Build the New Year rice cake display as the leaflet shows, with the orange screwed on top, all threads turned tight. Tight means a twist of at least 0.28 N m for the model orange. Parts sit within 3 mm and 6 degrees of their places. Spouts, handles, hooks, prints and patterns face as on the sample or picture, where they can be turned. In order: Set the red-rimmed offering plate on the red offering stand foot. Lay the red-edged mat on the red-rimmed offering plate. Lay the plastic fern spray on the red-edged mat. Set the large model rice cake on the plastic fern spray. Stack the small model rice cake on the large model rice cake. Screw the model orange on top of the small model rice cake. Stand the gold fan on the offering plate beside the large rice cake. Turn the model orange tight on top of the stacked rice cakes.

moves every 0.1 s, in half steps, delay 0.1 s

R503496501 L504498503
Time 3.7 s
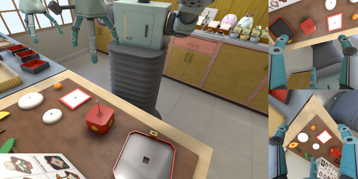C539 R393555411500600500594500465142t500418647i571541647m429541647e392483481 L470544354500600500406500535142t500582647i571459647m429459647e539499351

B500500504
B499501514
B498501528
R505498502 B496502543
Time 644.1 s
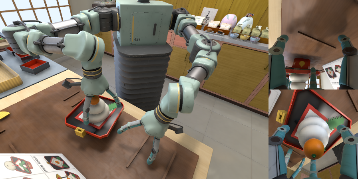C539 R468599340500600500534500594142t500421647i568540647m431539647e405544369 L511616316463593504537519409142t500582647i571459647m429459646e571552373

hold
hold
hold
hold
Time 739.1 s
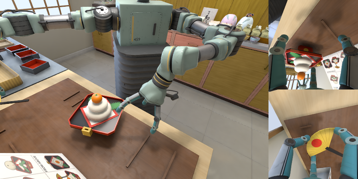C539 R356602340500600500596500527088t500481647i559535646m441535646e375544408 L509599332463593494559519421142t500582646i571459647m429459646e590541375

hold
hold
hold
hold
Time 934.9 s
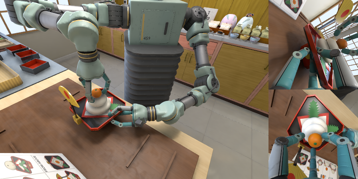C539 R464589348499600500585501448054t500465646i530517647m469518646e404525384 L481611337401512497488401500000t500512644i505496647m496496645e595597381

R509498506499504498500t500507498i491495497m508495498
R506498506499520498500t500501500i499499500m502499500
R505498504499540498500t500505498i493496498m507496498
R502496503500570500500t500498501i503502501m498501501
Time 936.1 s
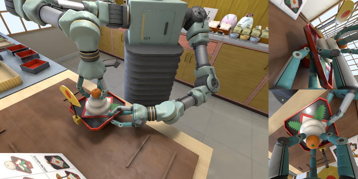C539 R465589349500600500477499403048t500468646i528516646m472516646e406519384 L481611337401512497488401500000t500512644i505496647m496496645e595598381

R502498503499620498500
R502498503499604498500
R501498502499582498500
R501496502500550500500
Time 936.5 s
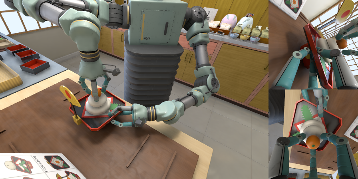C539 R465590349500600500424499435048t500468646i528516646m472516646e407514384 L481611337401512497488401500000t500512644i505496647m496496645e595598381

R501496502500526500500
hold
hold
hold
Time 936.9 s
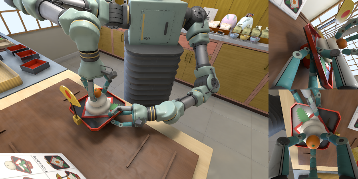C539 R465589349500600500414500449048t500468646i528516646m472516646e407513384 L481611337401512497488401500000t500512644i505496647m496496645e595598381

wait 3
R504500502
hold
R504504502
R502508503
R502510503
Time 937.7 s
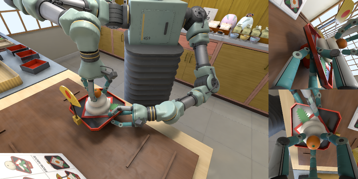C539 R466590349500600500414500449048t500468646i528516646m472516646e407513384 L481611337401512497488401500000t500512644i505496647m496496645e595598381

R502512503
R501510502
R501510502
R501512502
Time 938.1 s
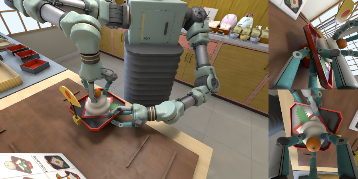C539 R466592349500600500414499449048t500468646i528516646m472516646e407514384 L481611337401512497488401500000t500512644i505496648m496496645e595597381

R501514502
Rt500501500
Rt500505499i494497499m507496499
Ri492496498m508496498
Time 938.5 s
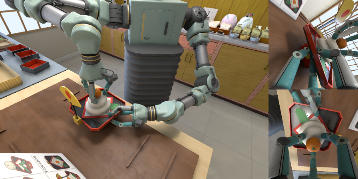C539 R466592349499600499414499449051t500468646i529517646m470517646e407514383 L481611337401512497488401500000t500512644i505496648m496496645e595598381

Rt500505499
Ri492495498
hold
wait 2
R500512504
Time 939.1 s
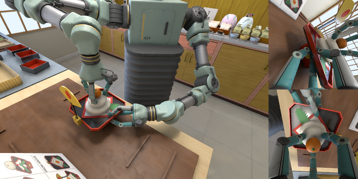C539 R466592349500600499414499449052t500469646i530517646m469518646e407515383 L481611337401512497488401500000t500512644i505496648m496496645e595598381

hold
R500514504
hold
hold
R499516503
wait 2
R499510503
R498504501
R498498501
R498494501
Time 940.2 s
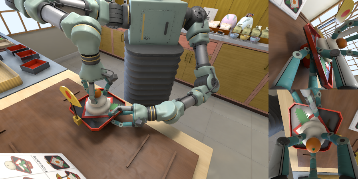C539 R466592349500600499414499449052t500469646i530517646m469518646e407515383 L481611337401512497488401500000t500512644i505496648m496496645e595598381

R499492503
R501492502
R502494503
hold
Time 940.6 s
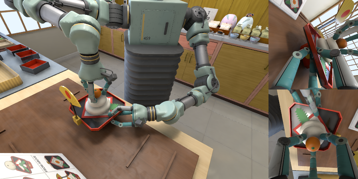C539 R465591348500600500414499449042t500472646i525514645m474515645e407514384 L481611337401512497488401500000t500512644i505496648m496496645e595598381

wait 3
Rt500504499i496498499m505497499
Rt500505499i495497499m505497499
Rt500505499i494497499m507496499
Rt500506498i493496498m508495498
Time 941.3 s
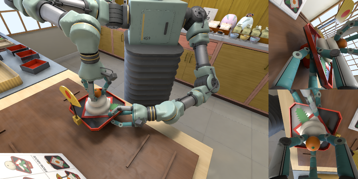C539 R465591349500600499414499449035t500475645i522512645m477514645e407514384 L481611337401512497488401500000t500512644i505496648m496496645e595598381

Rt500507498i492495497m510494497
Rt500509497i490495496m511493496
Ri489494496m512493496
Rt500510496i488494495m513492495
Rt500511496i487493495m514492494
Rt500512496m515491494
Rt500512495i486492494m516491493
Rt500513495i485491493m517490493
Rt500514494i484491492m518489491
Rt500515494i483490492m519489491
R501504502t500516493i482490491m520488490
R501508502i481489490m521487489
R501512502t500517492i480489489
R501516502t500518492i479488489m523486488
R501520502i478487488
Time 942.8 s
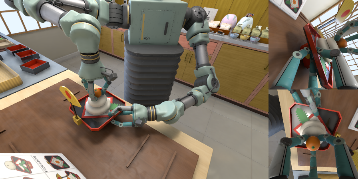C539 R465591349500600499414499449033t500476645i520512645m478513645e407514384 L481611337401512497488401500000t500512644i505496648m496496645e595597381

R501524502t500519491i477487487m524486487
R499526503t500520490i476486486m525485486
R499530503
Rt500521490i474485485m527484485
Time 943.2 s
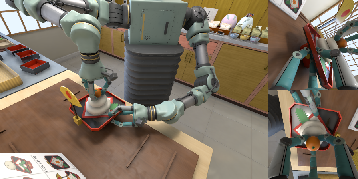C539 R466591349500600499414499449033t500476645i520512644m478514645e407514383 L481611337401512497488401500000t500512644i505496648m496496645e595597381

Rt500522489i474485484m527483484
Rt500523489i473484483m528483483
Rt500523488i472484482m529482482
hold
Rt500525487i470483481m531481481
R498528501501504502500i470482480m531481480
R498528501501512502500t500526486i469482479m532481479
R497528502502522499500i468481478m533480478
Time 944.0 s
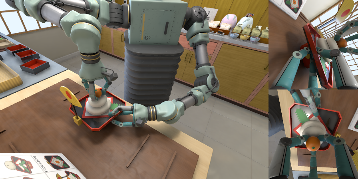C539 R466591349500600499414499449032t500477645i520512644m478513644e407514383 L481611337401512497488401500000t500512644i505496648m496496645e595598381

R497528502502534499500t500527485i467481477
R497528502502540499500t500528485m534479477
R498528501501544502500t500529484i466481476m534478476
R498528501501546502500i465481475
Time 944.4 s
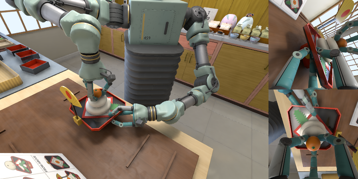C539 R466591349500600499408500461032t500477644i521510644m480515643e408513383 L481611337401512497488401500000t500512644i505496648m496496645e595598381

R498528501500546500500t500530483i464481474m535476474e512488492
R498528501502542499500e519470493
R498528501502534499500e525460491
R497528499503526501500e528458489
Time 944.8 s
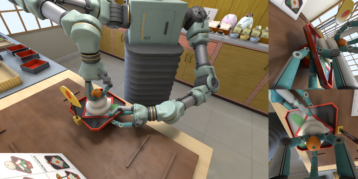C539 R466591349500600499402500483032t500477644i523509643m482517643e409510384 L481611337401512497488401500000t500512644i505496648m496496645e595598381

R497528499501522502500e528462489
R497528499501518502500e530466488
R494526499500518500500e531466489
R494526499502516499500e526476488
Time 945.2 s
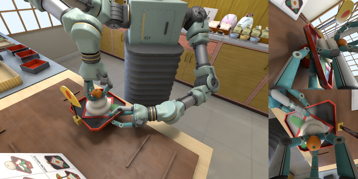C539 R466591349500600499400500494032t500477644i524508643m484518643e413501384 L481611337401512497488401500000t500512644i505496648m496496645e595597381

R493526497503514501500e517492486
R493526497503512501500e510504486
hold
hold
